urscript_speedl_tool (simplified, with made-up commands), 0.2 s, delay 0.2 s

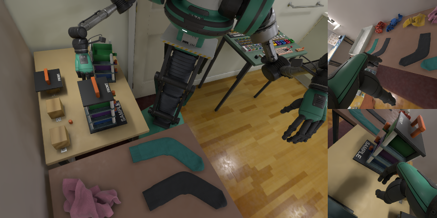R -260 680 639, -3 100 5, 34 6 -94, 21, tips 15 29 124, 23 64 126, 7 65 125, -10 40 66, -21 39 59. L 506 424 302, 0 100 0, 33 0 95, 96, tips 15 12 123, 21 -106 124, 4 -106 126, -13 -107 122, -28 -104 102. Base. Camera 1599, 15 80 58, 98 -18 0

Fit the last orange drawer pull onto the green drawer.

right: speedl(in_tool([-0.185, 0.087, 0.008, -0.08, -0.09, -0.09]), a=5)
right: rq_move(169)
right: set_thumb([0.000, 0.000, 0.000])
right: set_index([0.000, 0.000, 0.000])
right: set_middle([0.000, 0.000, 0.000])
right: set_ring([0.000, 0.000, 0.000])
right: set_little([0.000, 0.000, 0.000])
left: speedl(in_tool([0.000, 0.000, 0.000, 0.00, 0.00, 0.00]), a=5)
left: rq_move(0)
left: set_thumb([0.000, 0.000, 0.000])
left: set_index([0.000, 0.000, 0.000])
left: set_middle([0.000, 0.000, 0.000])
left: set_ring([0.000, 0.000, 0.000])
left: set_little([0.000, 0.000, 0.000])
set_base([0.000, 0.000, 0.00])
